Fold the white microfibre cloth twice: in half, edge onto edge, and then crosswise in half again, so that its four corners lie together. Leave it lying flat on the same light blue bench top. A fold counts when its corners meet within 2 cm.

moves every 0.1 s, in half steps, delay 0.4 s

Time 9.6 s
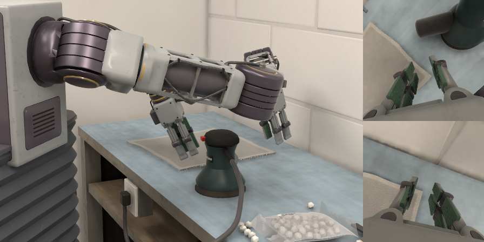C514 R566619672527593526551509415038e535564557 L502619633541591505493509401038e380552648

L496494498
L496496498
hold
R499502498 L497504500
R498518501 L498518497
R500532503 L498532494
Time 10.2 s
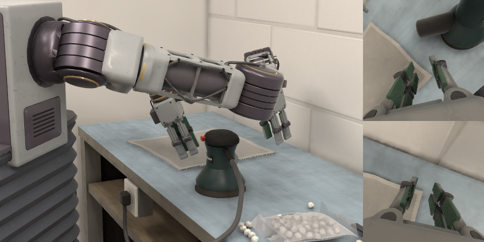C514 R566619672527593526551509415038e535564557 L501618634541591505493509401038e379552648

R498538501 L498538494
R499534498 L498536497e507516493
R497524500 L499524498
R497512500 L499514498
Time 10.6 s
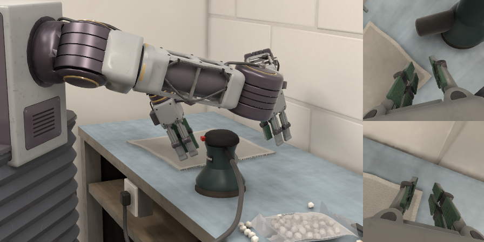C514 R567621673527593526551509415038e535565557 L501620633541591505493509401038e379553648

R499512498
R499512498500500500500
hold
hold
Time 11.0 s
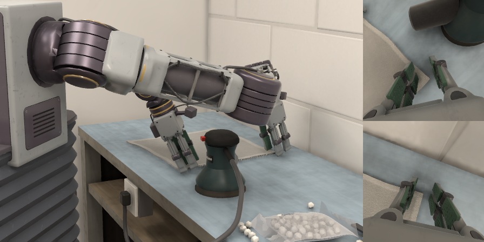C514 R567628673527593526551509415039e534567558 L501628633541591505493509401038e380556647

R495506504500500500491 L498504504500500500491
R492502506500500500482 L499502508500500500482
R491502509 L497502512
R490502510503500500483 L497502512502500499486
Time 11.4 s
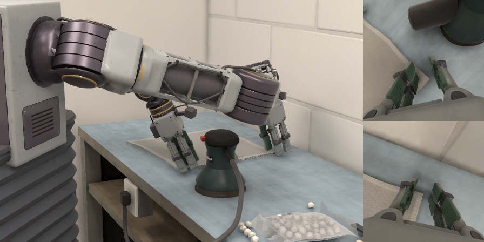C514 R567628673528592526551508415038e534567559 L501628633541591505493508401038e381556647

R491500509 L497500510
R493500507502500499493 L499500508500500500493
R493500507502500499494 L497502510500500500494
R495500506 L497502507
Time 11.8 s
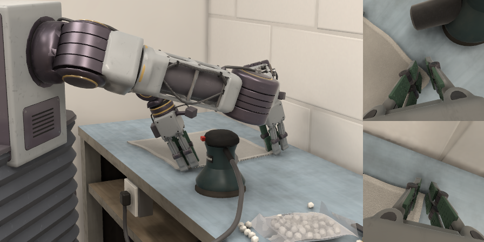C514 R566628674528593525551508415021e534567560 L502628634541591504493508401021e380556647

R495500504 L496500505
R495496504 L496496505
R491486509 L493488510500498500500
R486474515503500498500 L487476517498498501500
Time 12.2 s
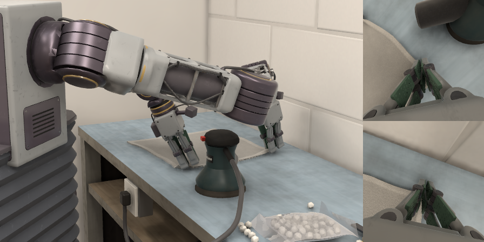C514 R565628676528592526551509415004e533568561 L502628636541591505493508401004e380557647

R480460524504500495500 L480462527498496501500
R478456528504500495500 L478456531498496501500
R482468520 L485470521498498501500
R492486506502500499500 L495488506
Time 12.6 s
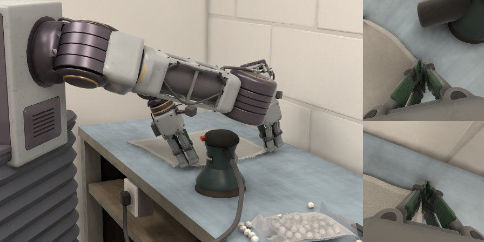C514 R564627678528592526551509415004e533568562 L502627638541591505493508401004e379556648

hold
hold
hold
hold
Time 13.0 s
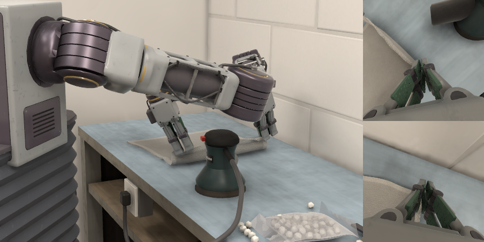C514 R561621683530591529552509415004e532566566 L498621644540591505496507400004e376553650

R497496500
R496492501 L494492502
R488474514503500498500 L487476517498498501500e494486505
R476454532505500494500 L477456534497496502500
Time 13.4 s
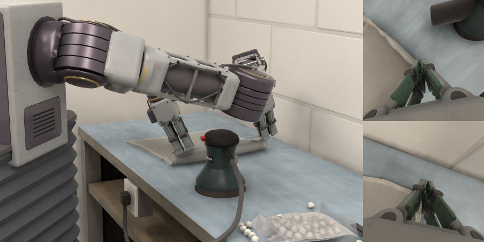C514 R561620683530591529552510415004e532567565 L499621643540592504495507400004e376553650

R467436546507500493500e485484541 L469440549497494502500
R463428551507500493500e483478545 L465432555495494504500
R461426553509500491500 L465428557494492502500
R463428554509498491500 L465430557494492502500
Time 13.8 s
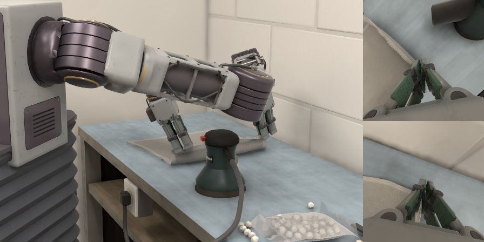C514 R560619684531590530552510415004e531566566 L498619645540592504496506400004e375552651

R461440558510498490500 L460442564495492504500
R455456564510500490500 L457458570495492504500
R450488568510500490500 L455492574494492505500e480502507
R452520570510500490500 L455522574494492505500e486512505
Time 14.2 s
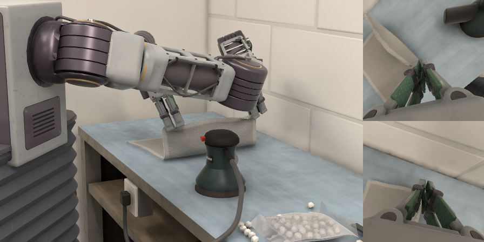C514 R553605695536587534553512416004e529562574 L491605657538592503501503400004e368546655

R457546563510500490500 L460548568495492504500e490526503
R459556557510498490500 L463560561497492502500e491534501
R460564554510498490500 L463566559497494502500e494536499
R460562554510500490500 L462562560497492502500e499532498
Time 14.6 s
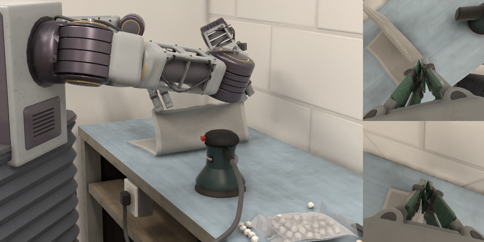C514 R544597709541582540554514417004e522560585 L483597672535594501507499400004e362544657

R461560553509500491500 L463558559495492504500e503532493
R464556549509498491500 L464556553495494504500e510530493
R471544538508498494500 L472544543497496502500
R479530525505500496500 L479528530498496501500
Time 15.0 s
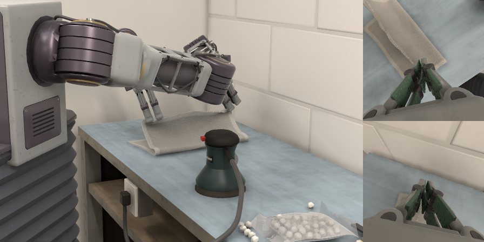C514 R536609723546576546555515418004e512564595 L475610686533594499512495401004e359550658

R488512511503500498500 L489510513
R493500500502500499523 L494500502502498499524
hold
R499496496
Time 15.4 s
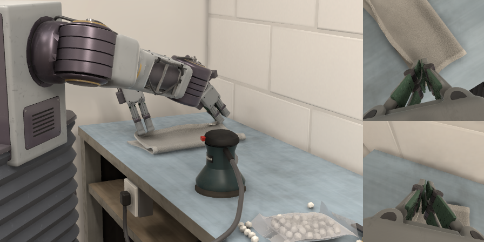C514 R529621734550571550557517419004e499567604 L468622698531595497517492402004e359555657

hold
hold
hold
hold
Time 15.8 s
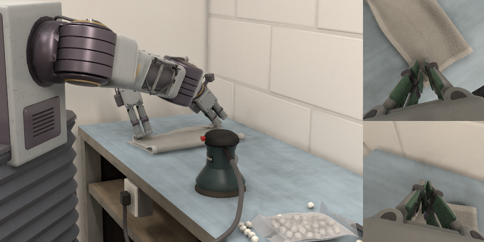C514 R527623736551570550557517419004e495568606 L467624700531595498518492402023e358556658

hold
hold
hold
hold
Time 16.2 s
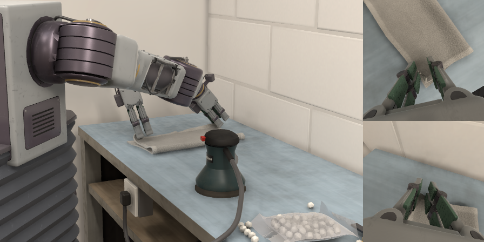C514 R527623736551570551557517419026e495568606 L467624700531595498518492402028e358556657

hold
R498494494 L498496497
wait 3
R496472498 L495480504
R492446499500498500500 L490462510
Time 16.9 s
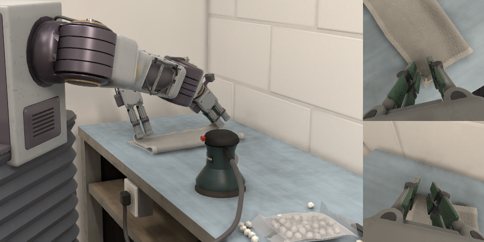C514 R527623736551570551557517419027e495568606 L467624700531595498518492402028e358556657

R476428490493488497500 L480444517
R458428476485478496503e532476487 L472440520
R443444459476466495500e542480477 L468448521
R434466446471458494500e542490472 L467464516
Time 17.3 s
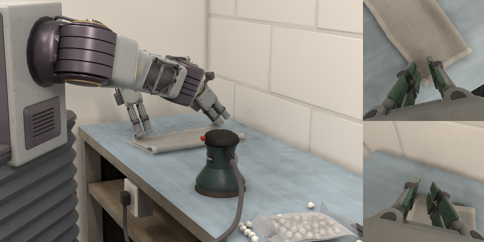C514 R527621736551570551557517419027e496567606 L467623700531595498518492402028e358556658

R427484437467454492500e536496474 L466472515
R422490433464450491500e529492479 L465472516
R421492431463448493500 L465474516
R421494431461446491504 L463478514
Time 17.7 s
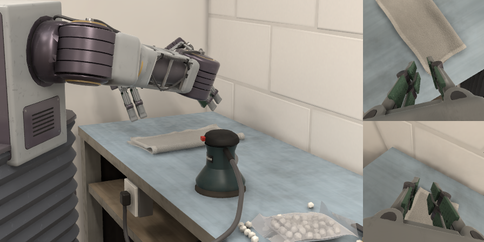C514 R518607730543574551572506431030e505563601 L461611705531595498518492402028e354551659

R421496429461446491500 L463480514
R421498429463448493503 L465480513e485492503
R421500429463448493500 L463480514e486486505
R421502429461448491500 L463480514e485492503
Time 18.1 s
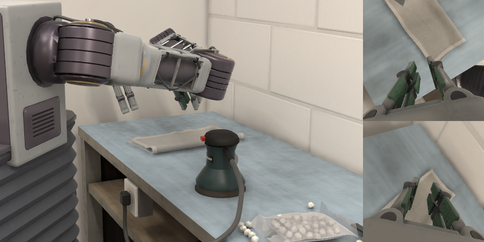C514 R502605716531584544592487462031e513562594 L454606709531595498518492402028e348549661

R423508427461448491500 L459480515
R421514429463448493500 L457476516
R429532436468456493500 L453478517
R438550449476468495503e482514513 L455478516
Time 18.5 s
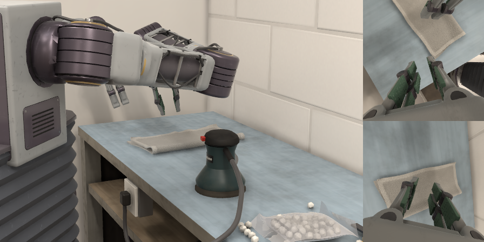C514 R486605701522593530597476505036e516560592 L447603712531595498518492402028e342547662

R457560464485482496500e484518509 L461482514
R475554479e486520508 L470488509
R487534489498498501500 L482492503
R495512496 L493494500
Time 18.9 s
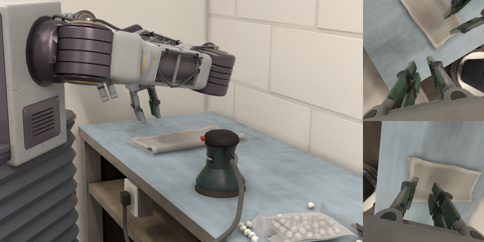C514 R470610688520597515587476543036e514560594 L438598716531595498518492402028e336546662

hold
hold
hold
hold
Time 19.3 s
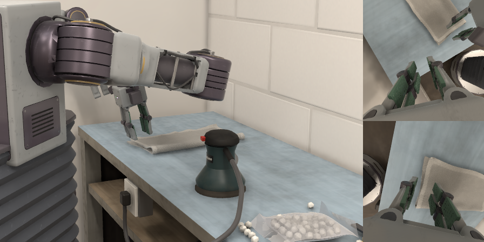C514 R466620684520597511584477549039e513563595 L432597718531595498518492402028e331545663

hold
R500498500
hold
R500498500
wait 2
R502512499
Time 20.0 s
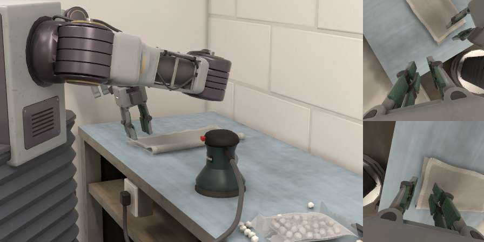C514 R466620684519597511584478549039e512563595 L433596718531595498518492402028e331545663

R506528501
R507534503
R504530502
R502524499
R500516497
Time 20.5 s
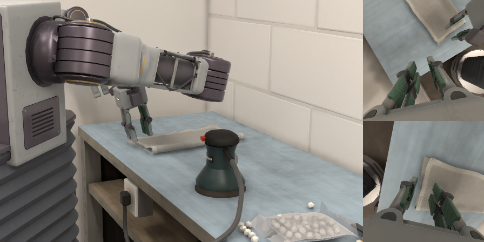C514 R466622685519597511584478549039e512564595 L433596718531595498518492402028e331545663

R499506498
hold
hold
hold
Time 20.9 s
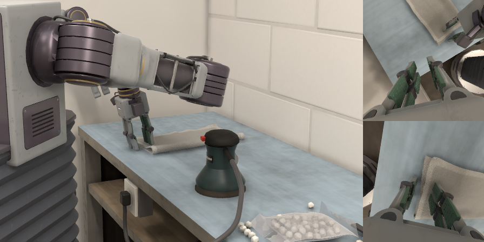C514 R467629685519597511584478549039e511567594 L433596718531595498518492402028e331545663

R504506502502500499492
R507504503502500499485
R508504504
R511502505502500499488
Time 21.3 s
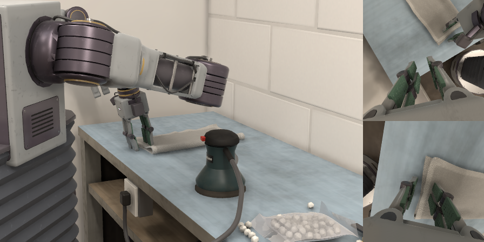C514 R467629685519598511584478549038e511567594 L433596718531595498518492402028e331545663

R510500503
R508498501502500499492
R508498501500500500492
R507498503500500500495
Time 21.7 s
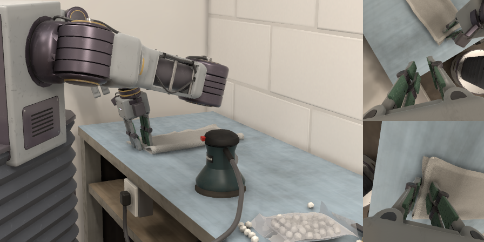C514 R468629686519598511584478549021e511567595 L432597718531595498518492402028e331545663

R506498501500500500495
R504496499
R508486501503500500500
R515474507
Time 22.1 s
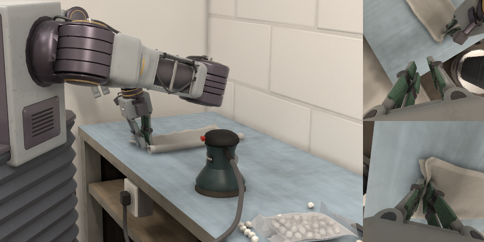C514 R469629687520597511584478549008e511567594 L433596718531595498518492402028e331545663

R527462513502500499500
R531458515503498498500
R520472510
R507488503
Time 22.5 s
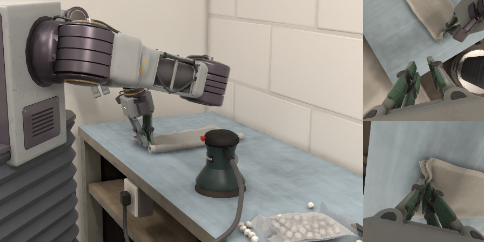C514 R471627688520597512584477549006e512566594 L433597718531595498518492402028e331545663

hold
hold
hold
hold
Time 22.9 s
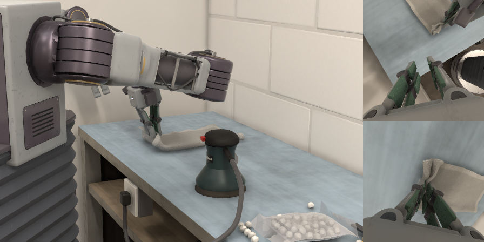C514 R476621690520597513584476549006e513563594 L433596718531595498518492402028e331545663

hold
R517474507502500499500
R537452520503498498500e502474506
R553434529505498496500e503464508
R558428532505498496500
R562426534505498496500
R565430535506498495500
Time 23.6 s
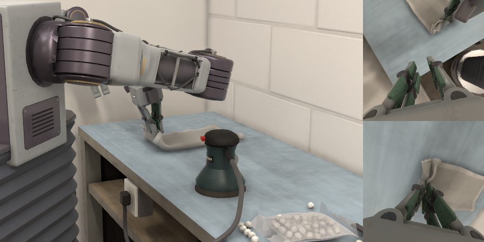C514 R479618692521597514584475549006e513563594 L433596718531595498518492402028e331545663

R570450538508498494500
R577476541508498494500
R575514542506498495500
R571544540506498495500
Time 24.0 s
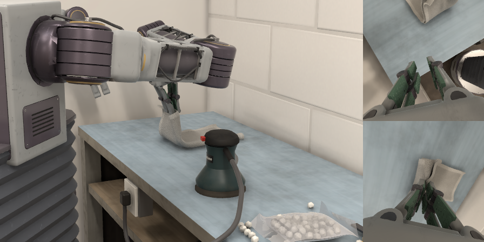C514 R490606698522596517583472549006e515555594 L433596718531595498518492402028e331545663

R566564536506496495500
R562568534508496494500
R561566533508498494500
R557562531506498495500
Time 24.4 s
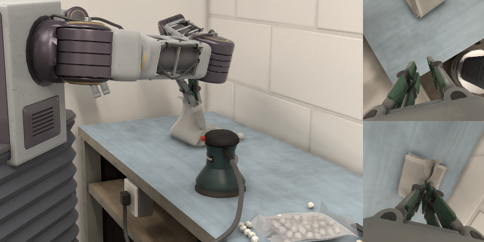C514 R508602708525594522581467549006e514552596 L433596718531595498518492402028e331545663

R545548524506498495500
R532536517
R515516507
R503502500503500498524
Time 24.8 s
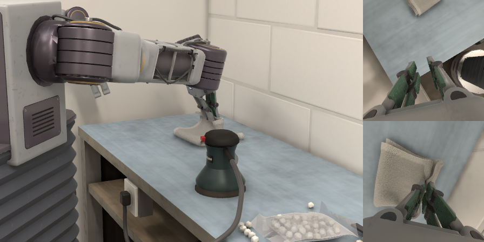C514 R522617716527593526579463549006e510557599 L433596718531595498518492402028e331545663

hold
hold
R498498497500500500500
hold
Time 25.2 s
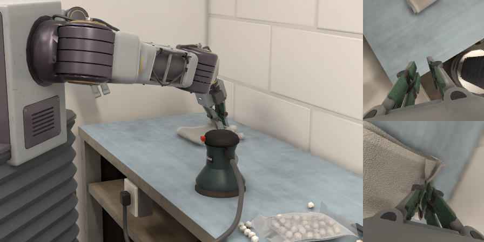C514 R528623720528592528578461549006e504560602 L433596718531595498518492402028e331545663

hold
hold
hold
hold
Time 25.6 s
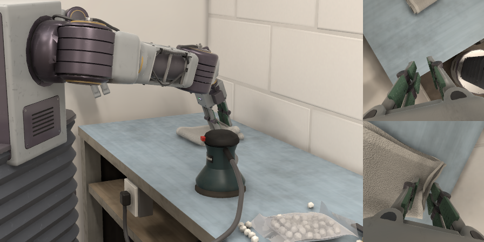C514 R528624720529591529578460548030e505560602 L433596718531595498518492402028e331545663

R496496495
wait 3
R499492496
R500474497
R503450500e493476510
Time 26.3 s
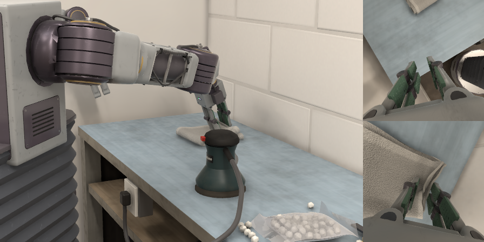C514 R527624720529591529578460548030e505560602 L433596718531595498518492402028e331545663

R499428498e499466508
R490416493e506466501
R464418481
R442432471
R427444464
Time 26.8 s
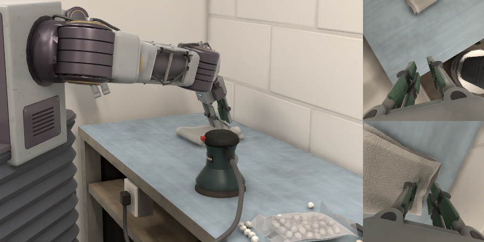C514 R528619720529591529578460548030e506558602 L433597718531595498518492402028e331545663

R420452461
R417458461
R420462461
R434468466
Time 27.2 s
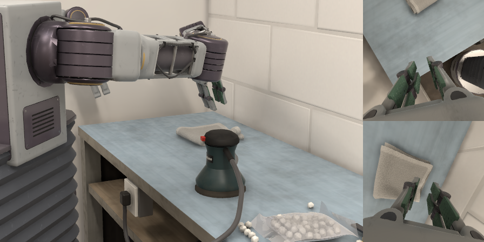C514 R521603717529591529578460548030e511552598 L433596718531595498518492402028e331545663

R448474473e496492505
R471486484e495494506
R488494494e493498507
Re493498507
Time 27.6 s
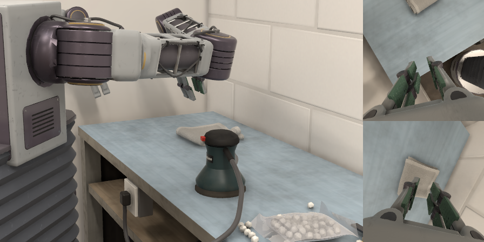C514 R505594709529591529578460548030e516550595 L433596718531595498518492402028e331545663

hold
hold
hold
hold
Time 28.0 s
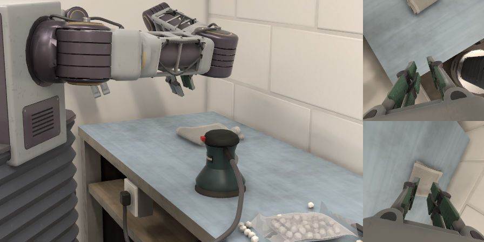C514 R498591705529591529578460548030e516549594 L433597718531595498518492402028e331545663

hold
R500498500
hold
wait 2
R498496497500500500540 L498498497500500500540
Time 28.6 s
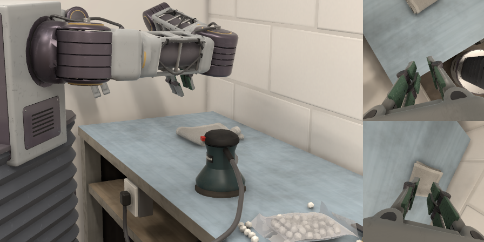C514 R498591706529591529578460548030e516548594 L433596718531595498518492402028e331545663

R499496498500500500540 L498498497500500500540
R499496498500500500540 L499496498500500500540
R499496498500500500540 L499496498500500500540
R498496497500500500540 L499496498500500500540
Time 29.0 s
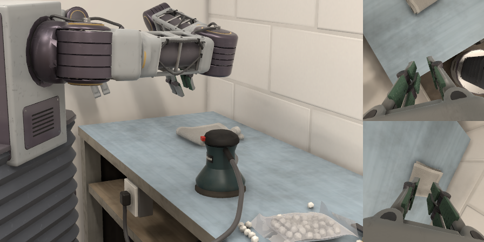C514 R498591706529591529578460548030e516549594 L433596718531595498518492402028e331545663

R498496497500500500530 L498498497500500500525
hold
hold
L499496498
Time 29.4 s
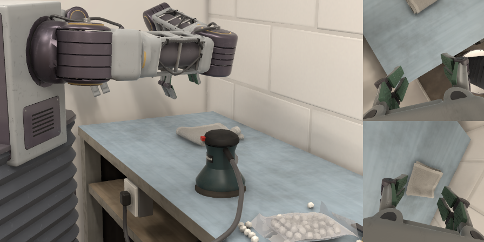C514 R498591706529591528578460548089e516548595 L433596718531595498518492402093e331545663

hold
hold
hold
hold
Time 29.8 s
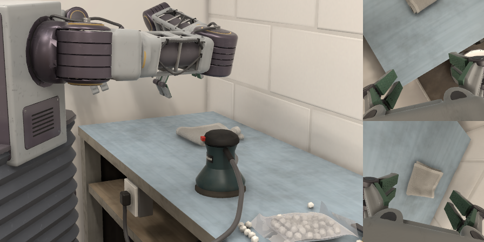C514 R498591706529592528578461548111e516548595 L432597718531595498518491402112e331545663

hold
hold
hold
hold
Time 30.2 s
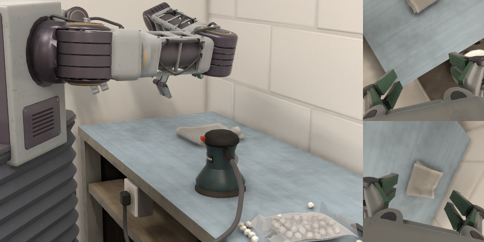C514 R498591706529592528578461548111e516548595 L432597718531595498518491402112e331545663

hold
hold
hold
hold
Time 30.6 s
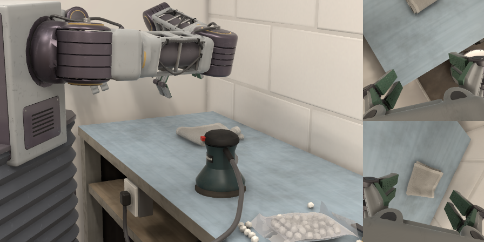C514 R498591706529592528578461548111e516548595 L432597718531595498518491402112e331545663

done
